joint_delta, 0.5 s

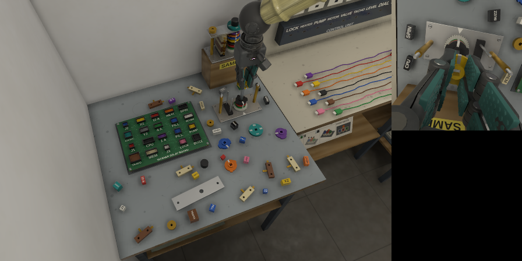R joints 136 30 16 102 -47 -47 59, 747 -325 968, -1 0 -100, 52 86 0, 15. Torso joints 657. Base. Camera 396 245 1679, 39 -38 -84, -71 -70 -2

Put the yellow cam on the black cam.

R488499498500494514504494 T499 B500500500
